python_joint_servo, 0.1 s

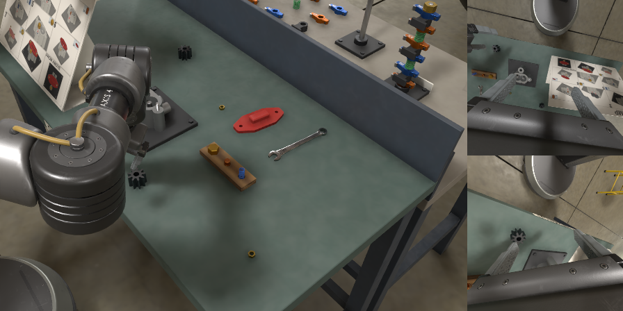R joints 81 58 -88 116 -68 12 107, 429 -272 111, -10 43 -90, -63 67 39, 110. L joints 147 -7 -130 98 -33 50 -159, 458 -8 367, 0 0 -100, 0 100 0, 110. Torso joints 777. Base. Camera 201 -953 803, 44 54 -72, 79 -62 2
right.servo_j([1.418, 1.015, -1.543, 2.021, -1.194, 0.207, 1.873])
right.gripper.move(0.110)
left.servo_j([2.573, -0.119, -2.264, 1.710, -0.582, 0.879, -2.784])
left.gripper.move(0.110)
torso.move(0.777)
base.move(0.000, 0.000, 0.000)

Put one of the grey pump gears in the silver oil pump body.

right.servo_j([1.558, 0.920, -1.683, 2.026, -1.210, 0.173, 1.825])
left.servo_j([2.572, -0.118, -2.263, 1.712, -0.582, 0.877, -2.783])
